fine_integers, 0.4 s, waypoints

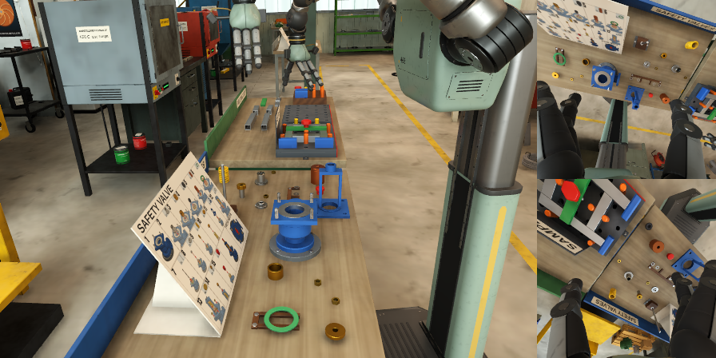R 364 -485 1130, 0 1 -100, -54 84 1, 126, tips 0 -76 145, 23 103 129, 0 74 147, -23 103 129. L 558 -55 1276, 0 0 -100, 0 -100 0, 126, tips 0 76 145, 23 -102 130, 0 -74 147, -23 -102 130. Base. Camera 586 1058 1434, -6 -91 -40, -100 8 -4
36353,-48538,113011,-8799,30115,155,12610,0,-7553,14500,2303,10257,12920,0,7363,14674,-2303,10253,12923,55765,-5515,127603,-31392,3,38,12610,0,7552,14501,2303,-10229,12953,0,-7409,14653,-2303,-10214,12966,0,0,0

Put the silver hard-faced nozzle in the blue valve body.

35676,-49752,111019,-5231,30158,1750,12610,0,-7528,14510,2303,10267,12911,0,7360,14675,-2303,10267,12911,55758,-5539,127600,-31401,2,21,12610,0,7575,14485,2303,-10253,12931,0,-7409,14653,-2303,-10262,12948,-3,-8,-3
